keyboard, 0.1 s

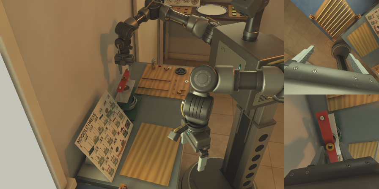R -135 888 1368, 0 100 1, 98 1 -19, 48. L 143 698 569, 0 100 0, -31 0 95, 110. Base. Camera 1168, -2 61 79, 100 4 0

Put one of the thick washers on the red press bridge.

R> d13 f3 w11
